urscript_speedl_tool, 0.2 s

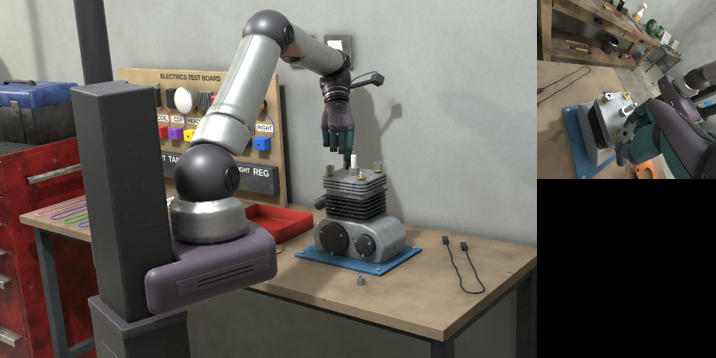R 152 432 1726, 0 100 0, -4 0 -100, 16, tips 15 25 124, 15 68 125, 7 43 74, -10 41 66, -22 39 59. Base. Camera 1451, -2 26 97, 100 7 0

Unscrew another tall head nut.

speedl(in_tool([0.001, -0.005, 0.005, 0.00, 0.00, 0.00]), a=5)
rq_move(232)
set_thumb([0.001, 0.024, 0.000])
set_index([-0.002, -0.021, 0.001])
set_middle([0.000, 0.000, 0.000])
set_ring([0.000, 0.000, 0.000])
set_little([0.000, 0.000, 0.000])
set_base([0.000, 0.000, 0.00])
